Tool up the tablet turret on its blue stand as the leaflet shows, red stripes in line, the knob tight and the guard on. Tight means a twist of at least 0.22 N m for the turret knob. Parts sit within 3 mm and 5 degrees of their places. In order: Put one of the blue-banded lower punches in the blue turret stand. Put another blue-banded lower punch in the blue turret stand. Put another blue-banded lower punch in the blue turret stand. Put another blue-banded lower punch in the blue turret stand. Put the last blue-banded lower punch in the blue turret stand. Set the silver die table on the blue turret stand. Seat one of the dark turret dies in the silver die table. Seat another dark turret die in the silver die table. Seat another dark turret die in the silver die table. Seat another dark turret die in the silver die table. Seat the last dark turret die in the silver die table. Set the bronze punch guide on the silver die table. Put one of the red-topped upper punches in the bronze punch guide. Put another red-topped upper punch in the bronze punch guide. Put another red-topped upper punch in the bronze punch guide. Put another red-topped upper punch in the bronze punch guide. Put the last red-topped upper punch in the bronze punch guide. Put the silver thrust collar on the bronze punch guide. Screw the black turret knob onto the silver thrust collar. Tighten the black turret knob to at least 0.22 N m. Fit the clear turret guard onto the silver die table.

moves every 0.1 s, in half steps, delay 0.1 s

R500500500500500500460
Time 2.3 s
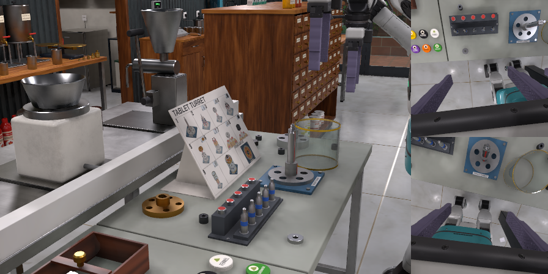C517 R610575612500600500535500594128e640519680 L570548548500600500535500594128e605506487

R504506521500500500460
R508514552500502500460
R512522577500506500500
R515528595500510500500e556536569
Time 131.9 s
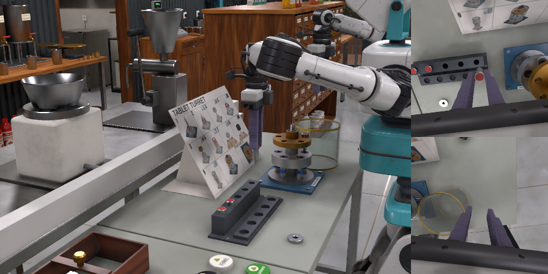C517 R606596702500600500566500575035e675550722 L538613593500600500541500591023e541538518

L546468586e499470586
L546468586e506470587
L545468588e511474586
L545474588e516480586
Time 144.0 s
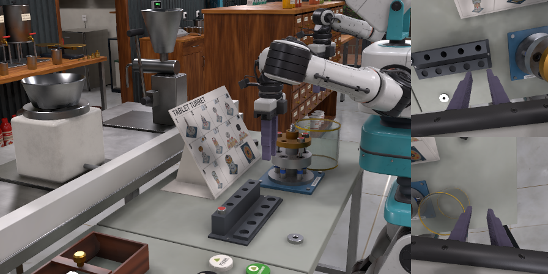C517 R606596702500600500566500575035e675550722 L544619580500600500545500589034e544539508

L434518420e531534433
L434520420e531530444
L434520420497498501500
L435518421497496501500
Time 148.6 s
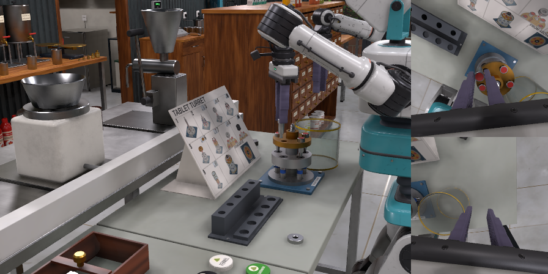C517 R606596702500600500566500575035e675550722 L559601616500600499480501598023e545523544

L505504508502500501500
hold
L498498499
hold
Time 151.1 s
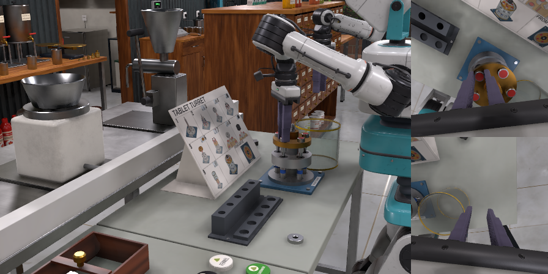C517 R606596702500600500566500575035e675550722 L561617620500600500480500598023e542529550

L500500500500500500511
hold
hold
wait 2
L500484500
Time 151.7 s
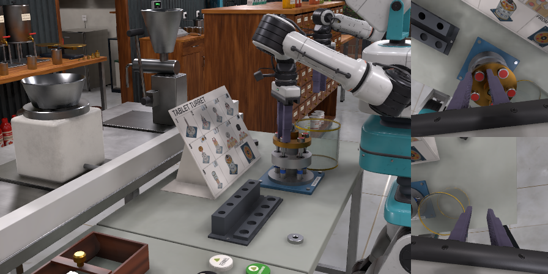C517 R606596702500600500566500575035e675550722 L561617620500600500480500598034e542529550

L499466497
L498460476501502498500
L498468450501504498500
L496492425501510498500
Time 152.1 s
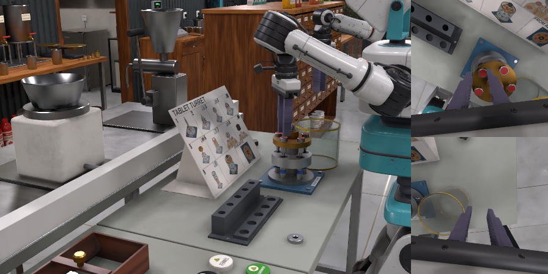C517 R606596702500600500566500575035e675550722 L561611616500600500481500598034e543527546

L496518406499516497500e495514408
L495534399499520495500e497526400
L497540400499524495500e501538402
L497542400499524495500e509542400
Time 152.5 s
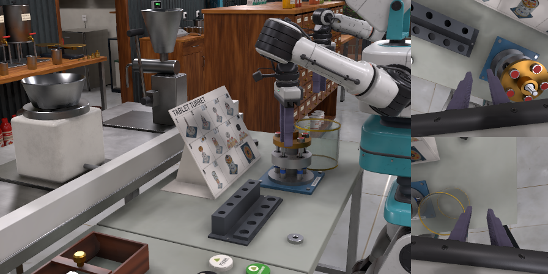C517 R606596702500600500566500575035e675550722 L560615596503600501493499600034e542530526

L495542399499524495500
L495542399499524495500
L495542399497524493500
L497542400496524495500
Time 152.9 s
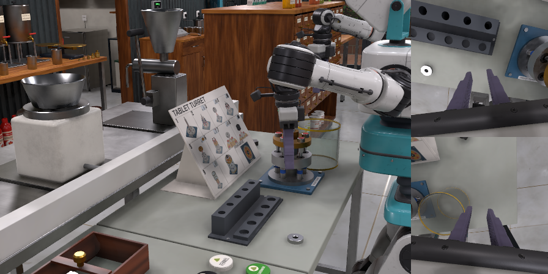C517 R606596702500600500566500575035e675550722 L559624574507600500512499599034e546541503

L495542399498524496500
L495542399498524496500
L495542399496524495500
L495542399496522495500
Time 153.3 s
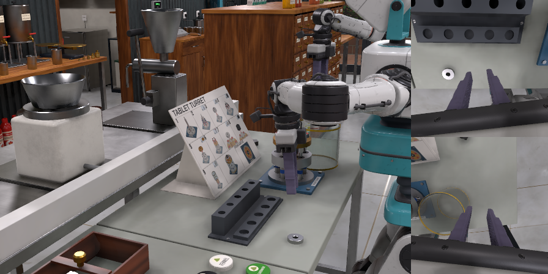C517 R606596702500600500566500575035e675550722 L558633552511599498530499595034e559555482

L493540400497518498500
L494536410496512500500
L495530427496506500500
L495518455
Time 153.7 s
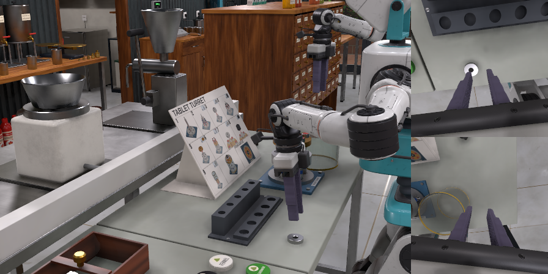C517 R606596702500600500566500575035e675550722 L557642532513599495541499591034e578567468

L497506482
hold
hold
L500500500500500500520
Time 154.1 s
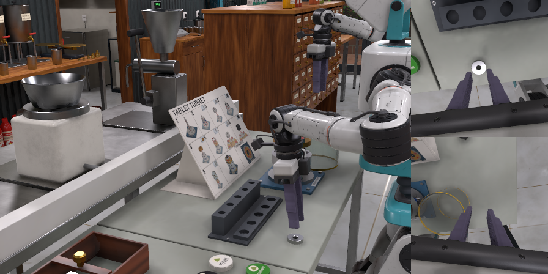C517 R606596702500600500566500575035e675550722 L557643528513599494542500591034e584569466

hold
hold
hold
hold
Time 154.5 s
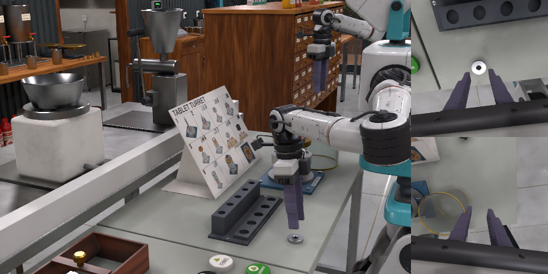C517 R606596702500600500566500575035e675550722 L557643528513599494542500591052e584569466

hold
hold
L498520499
L498546499
L498552499
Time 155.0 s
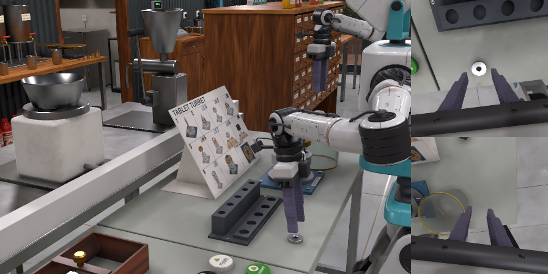C517 R606596702500600500566500575035e675550722 L557646528513599494542500591054e584569466

L498540499
L500522500
L499508502
hold
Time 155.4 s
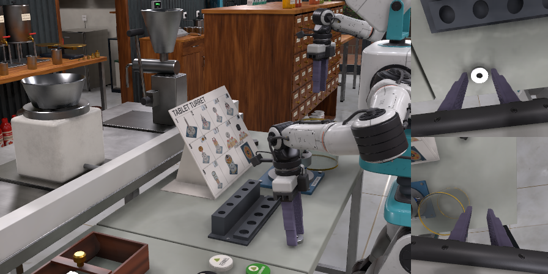C517 R606596702500600500566500575035e675550722 L557654528513599494542500591054e581568467

hold
L501500498500500500460
L501500498500500500460
L500500500500500500460
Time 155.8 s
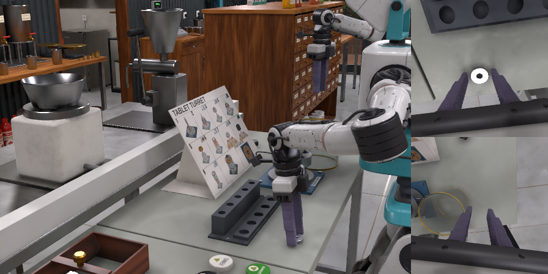C517 R606596702500600500566500575035e675550722 L556654528513599494542500591054e581568467

hold
L500500500500500500460
L500500500500500500490
L500500500500500500490
L500500500500500500490
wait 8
L503474518
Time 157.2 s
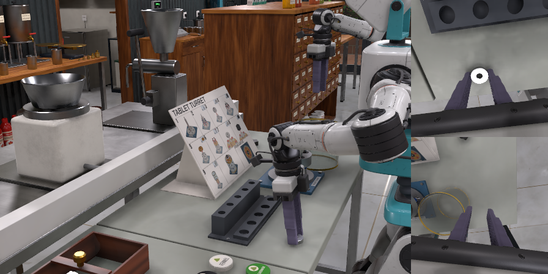C517 R606596702500600500566500575035e675550722 L556654528513599494542500591039e581568467

L506450536
L508442561
L508444580
L509448590498500499500
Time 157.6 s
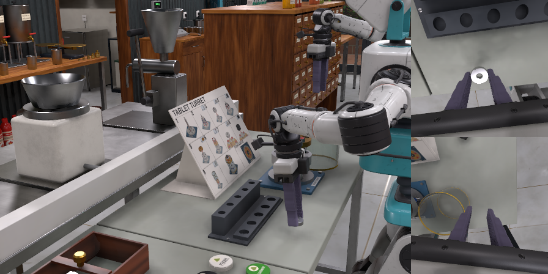C517 R606596702500600500566500575035e675550722 L558644538512599494542500591039e575566470

L511452593
L513454594
L511454593
L511454593
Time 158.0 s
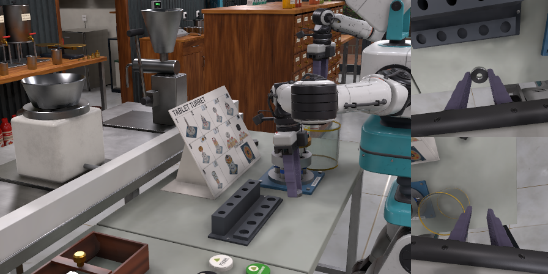C517 R606596702500600500566500575035e675550722 L560633558512599493542502591039e554556486

L511454593
L511452593
L511452593
L511454593
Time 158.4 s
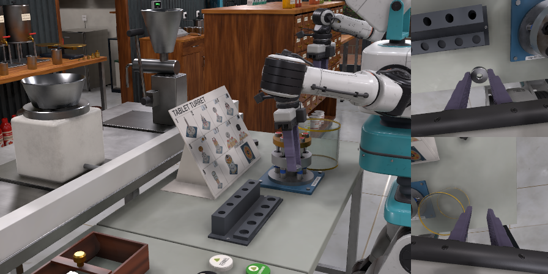C517 R606596702500600500566500575035e675550722 L563623578513599493541501591039e542547507

L510454592e485462591
L510454592
L511452593
L511454593
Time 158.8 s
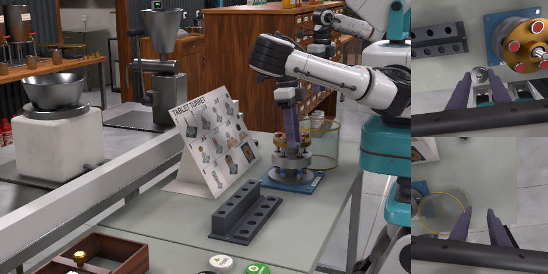C517 R606596702500600500566500575035e675550722 L566613598513599493542501591039e538538528

L510454592
L510456592e517474585
L511464591
L510484572
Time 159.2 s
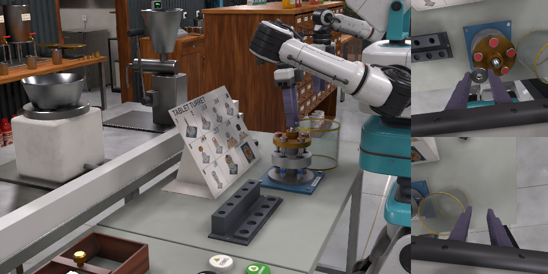C517 R606596702500600500566500575035e675550722 L568603619513599493541501591039e540533548

L506502548
L502506524
hold
hold
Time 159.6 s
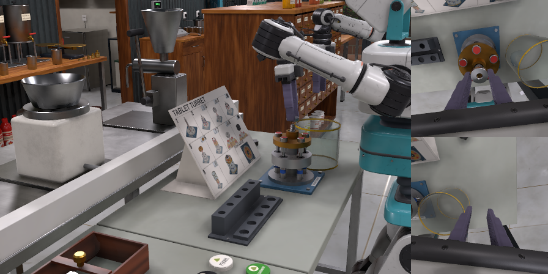C517 R606596702500600500566500575035e675550722 L570602628513599493542501591039e543533559

hold
L500500500
hold
L500510500
L498520499
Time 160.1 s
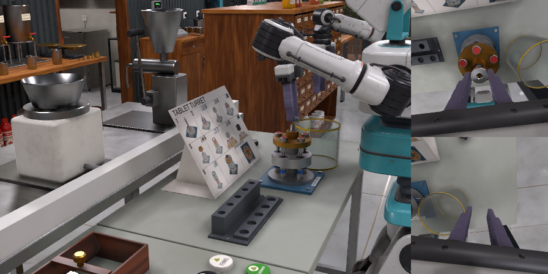C517 R606596702500600500566500575035e675550722 L570603628513599494541500591039e543533559

L498526499
L498528499502500501500
L500528500
L499524502
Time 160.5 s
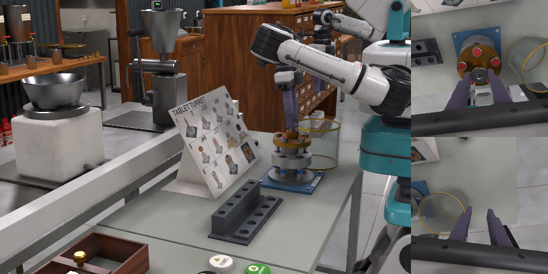C517 R606596702500600500566500575035e675550722 L569608628512599494541500591039e542535559

L499514502
hold
hold
R500500500500500500527 L500502500500500500515
hold
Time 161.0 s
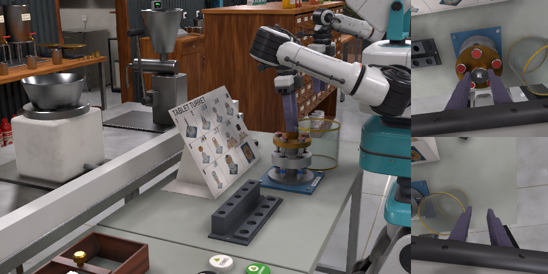C517 R606596702500600500566500575035e675550722 L570611628512599494542500591039e541537560

hold
hold
L500500500
hold
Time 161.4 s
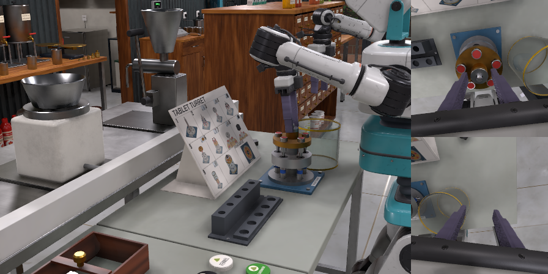C517 R606596702500600500566500575062e675550722 L569611628512599494541500591054e541537559

R485510505 L500490500
R461530514 L500472500e505482496
R438548521 L492454486e505472480
R423558526 L481446463502498501500
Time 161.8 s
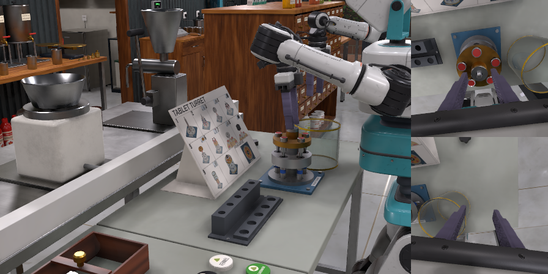C517 R600600704500600500566500575062e672550723 L569607627512599494542500591054e542535559

R416562527 L470452437501496503500
R413564527 L461468421501492503500
R414564530502498501500 L456484410501490503500
R414564530e426508491 L454494407501490505500e500502395
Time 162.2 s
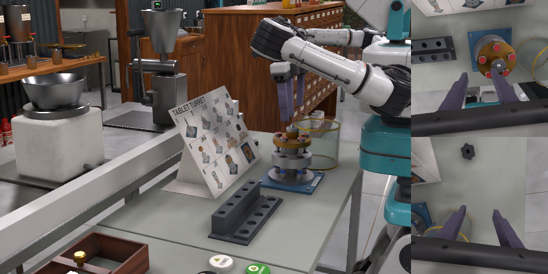C517 R583614710501600499566500575062e658551723 L562598613511599496537500593054e541531545

R414564530 L454496407501492505500e507504399
R414564530 L455496408500492504500
R412564529 L454496407499490506500
R412564529 L454498407499490506500
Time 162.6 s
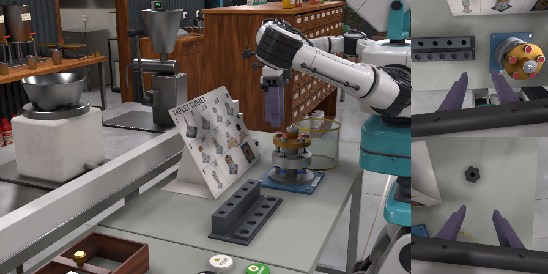C517 R564628716501600499565500576062e641554720 L552597593507600499531499595054e541533522

R421558527 L454496407501490505500
R433550522 L454496407501490505500
R454534514 L454496407499492506500e539526421
R479514508 L455496408499492506500e542524430
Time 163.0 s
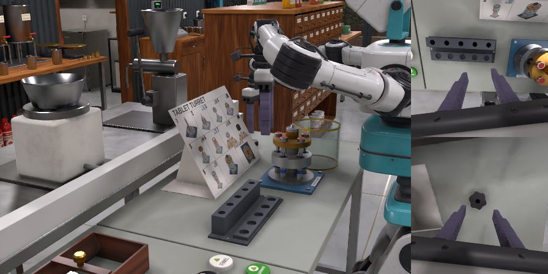C517 R549640722501600499565500576062e623562712 L541597572502600501524499597054e547540500

L459496417498494503500
R497498501501498503500 L465496430499496502500
L475498452
L489498479
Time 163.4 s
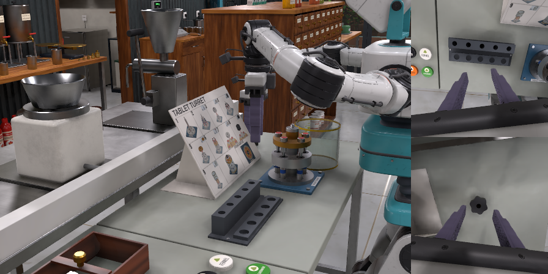C517 R547641722500600500565500576062e620563710 L533596555501600501520499598054e556546487

hold
hold
L500500500
R500480500
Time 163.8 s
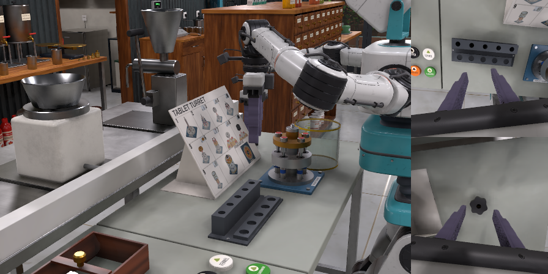C517 R547641722500600500565500576062e621563710 L532596554500600500520500598054e557547485

R500448500
R500420500
R500404500
R500400500
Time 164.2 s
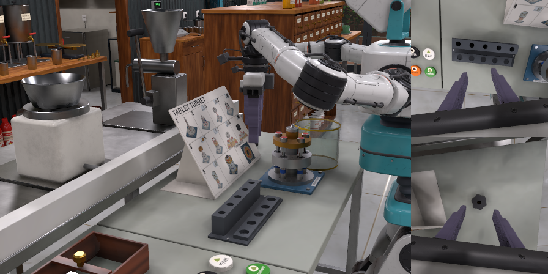C517 R547628722500600500565500576062e621558710 L532596554500600500520500598054e557547485

R501400498
R501416498
R500442500
R500468500
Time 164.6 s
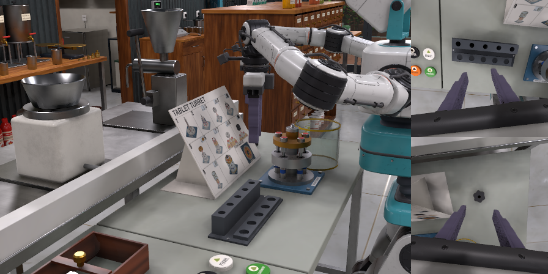C517 R547608722499600500565501576062e621549709 L532596554500600500520500598054e557547485

hold
hold
hold
hold
R496526502
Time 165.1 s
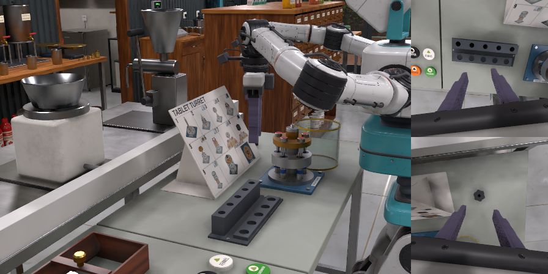C517 R547606722500600500565500576062e620548708 L532596554500600500520500598054e557547485

R493552503
R495566501
R498568499e503522507
R500568500
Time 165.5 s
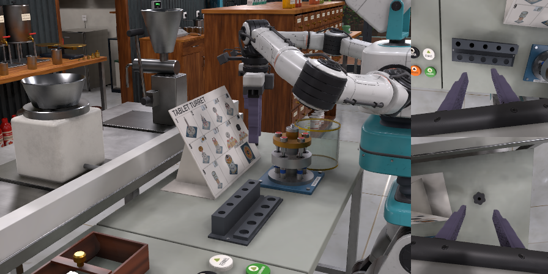C517 R546617722500600500565500576062e620552709 L532596554500600500520500598054e557547485

R500568500
R500570500
R502568501
R502568501
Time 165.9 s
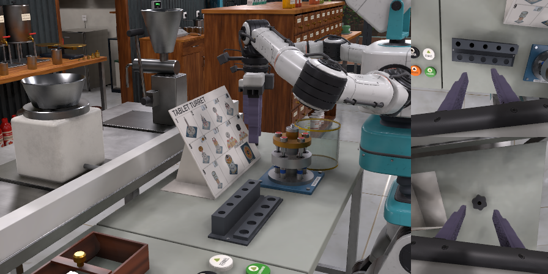C517 R546632722500600500565500576062e620558709 L532596554500600500520500598054e557547485

R500568500
R498568499
R499564502
R500552500
